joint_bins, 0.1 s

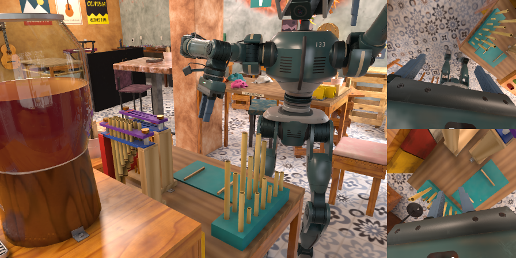R joints 104 44 -101 83 -94 91 92, 558 -305 335, 14 -20 -97, -81 -58 0, 32. L joints 142 15 -124 54 -41 108 -149, 492 162 612, 0 0 -100, 0 -100 0, 110. Torso joints 424. Base. Camera 1423 -69 615, -90 -28 -34, -29 96 -2

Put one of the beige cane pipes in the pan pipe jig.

128 125 128 133 125 121 110 74 128 128 128 128 128 128 128 255 128 128 128 128
